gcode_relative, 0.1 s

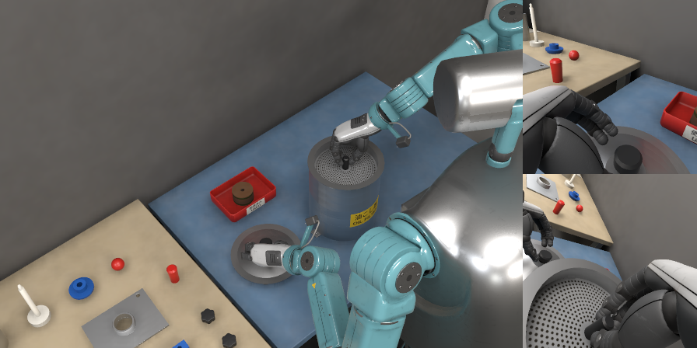R 441 1 210, 5 7 -100, 67 73 9, 6, tips 14 35 124, 22 59 125, 4 52 125. L 443 245 62, 62 -34 -71, -49 -87 0, 50, tips 15 -13 124, 21 -78 125, 4 -79 125. Base. Camera -305 686 1283, 58 -34 -74, -57 -82 -6

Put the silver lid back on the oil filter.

T1 G91 G1 X0.0 Y0.0 Z0.0 A0.0 B0.0 C0.0 S0.0
T2 G91 G1 X3.9 Y-2.3 Z-4.0 A0.0 B0.0 C0.0 S43.7
T2 M100 (thumb) 0.0 -1.7 0.0
